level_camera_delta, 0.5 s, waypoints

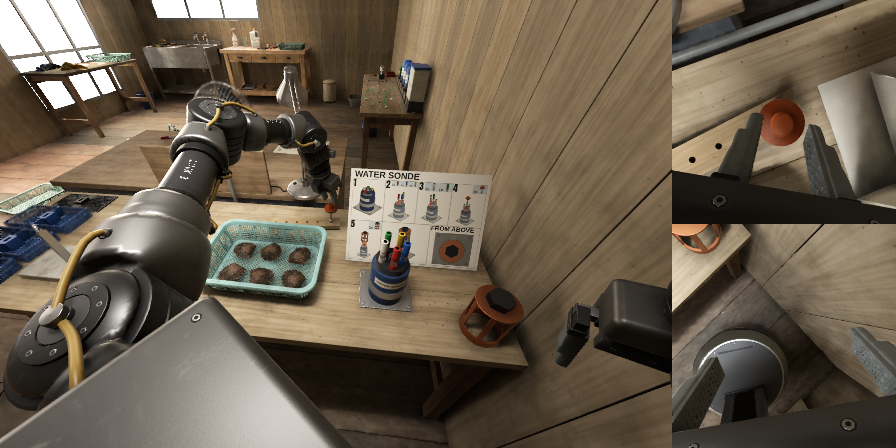R 302 274 79, 30 95 0, 78 -25 -57, 110. L -21 502 720, 21 95 25, 78 0 -63, 36. Head 40 41. Camera 633, 0 65 76, 100 0 0

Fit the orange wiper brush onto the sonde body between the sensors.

R500500500 L501523502
